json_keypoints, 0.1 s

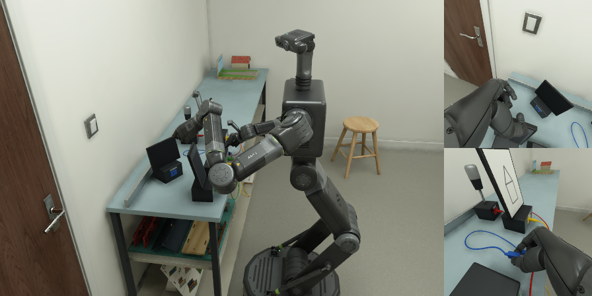R 394 -300 68, 63 9 -77, 10 -99 -4, 0, tips 15 37 125, 16 57 126, 6 45 63, -10 43 56, -22 42 51. L 491 78 330, 25 -63 -73, -80 -56 21, 18, tips 17 -23 106, 17 -70 107, 6 -43 74, -10 -40 66, -21 -39 60. Base. Camera 17 1538 1078, 18 -86 -47, -98 -18 -5
{"right": {"points": [318.5, -310.8, 160.6, 393.5, -289.6, 68.8, 395.4, -309.5, 68.0], "thumb": [14.6, 37.3, 125.1], "index": [16.0, 56.5, 126.3], "middle": [6.3, 44.9, 62.7], "ring": [-10.0, 43.0, 55.8], "little": [-21.9, 41.7, 50.5]}, "left": {"points": [460.8, 154.0, 417.9, 475.7, 67.5, 333.9, 506.4, 89.0, 325.9], "thumb": [16.7, -23.4, 106.3], "index": [16.9, -70.2, 107.2], "middle": [6.4, -43.2, 74.2], "ring": [-9.7, -39.8, 66.3], "little": [-21.4, -38.7, 59.6]}, "base": [0.0, 0.0, 0.000]}

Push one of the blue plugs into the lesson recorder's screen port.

{"right": {"points": [332.1, -330.1, 171.8, 406.1, -297.3, 82.6, 409.9, -317.4, 80.7], "thumb": [19.3, 71.0, 109.4], "index": [22.7, 22.7, 108.4], "middle": [6.3, 45.0, 63.2], "ring": [-10.1, 43.3, 55.6], "little": [-21.5, 41.7, 50.5]}, "left": {"points": [456.8, 112.7, 417.8, 477.8, 31.3, 330.0, 510.8, 51.1, 328.0], "thumb": [16.6, -22.7, 106.4], "index": [16.2, -70.3, 107.2], "middle": [6.4, -43.3, 73.8], "ring": [-9.8, -39.7, 66.2], "little": [-21.2, -38.6, 59.7]}, "base": [-0.1, 0.0, 0.000]}
